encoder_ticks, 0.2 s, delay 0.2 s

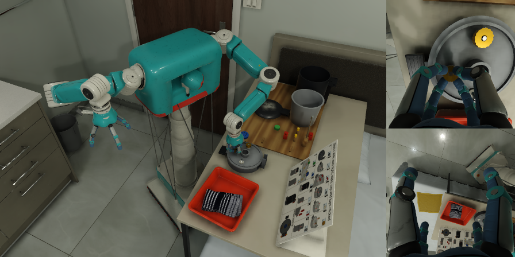R joints 54 105 -22 102 -66 115 114, 320 -495 450, 0 0 -100, 0 100 0, 126, tips 0 -73 123, 72 0 123, 0 72 123, -72 0 123. L joints 74 23 -86 90 -105 84 157, 402 67 64, -1 16 -99, 29 95 15, 16, tips 0 14 122, 15 0 123, 0 -16 123, -16 0 122. Torso joints 496. Base. Camera 1149 -697 1239, -59 40 -70, 59 81 -3
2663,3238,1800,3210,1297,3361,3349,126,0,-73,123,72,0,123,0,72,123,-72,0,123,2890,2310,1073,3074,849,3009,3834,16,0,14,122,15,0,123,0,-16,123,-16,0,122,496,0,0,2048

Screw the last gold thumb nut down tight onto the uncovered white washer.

2664,3237,1800,3210,1297,3361,3349,126,0,-73,123,72,0,123,0,72,123,-72,0,123,2889,2307,1072,3070,848,3007,3832,2,0,12,121,11,0,121,0,-11,121,-12,0,121,496,0,0,2048
